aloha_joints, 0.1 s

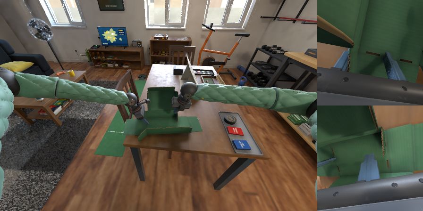R joints 81 48 -92 120 -111 69 -108, 699 -111 116, 25 22 -94, 8 -98 -20, 0. L joints 95 41 -120 108 95 -38 -25, 721 83 18, 5 -44 -90, -100 -7 -2, 62. Torso joints 624. Base. Head 0 40. Camera 147 0 642, 76 0 -65, 0 -100 0
[1.652, 0.711, -2.098, 1.889, 1.659, -0.664, -0.439, 0.56, 1.415, 0.839, -1.602, 2.098, -1.930, 1.209, -1.885, 0.00, 0.624, 0.000, 0.000, 0.000, -0.002, 0.700]

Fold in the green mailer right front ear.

[1.652, 0.709, -2.106, 1.892, 1.633, -0.654, -0.421, 0.56, 1.392, 0.939, -1.584, 2.155, -1.809, 1.183, -1.965, 0.00, 0.623, 0.000, 0.000, 0.000, -0.003, 0.700]
